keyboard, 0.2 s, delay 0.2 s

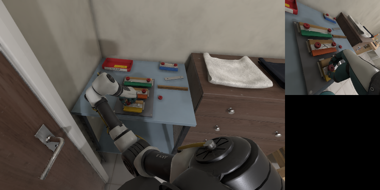R -67 555 485, 0 100 0, 82 0 57, 19, tips 15 29 124, 24 63 125, 6 63 125, -10 41 56, -22 42 51. Base. Head -39 44. Camera 611, 1 72 70, 100 -2 0

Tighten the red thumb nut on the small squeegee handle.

> q23 z16 thumb -1 -5 0 index 0 5 0 middle 0 4 0 ring 0 -1 4 little -1 -1 3
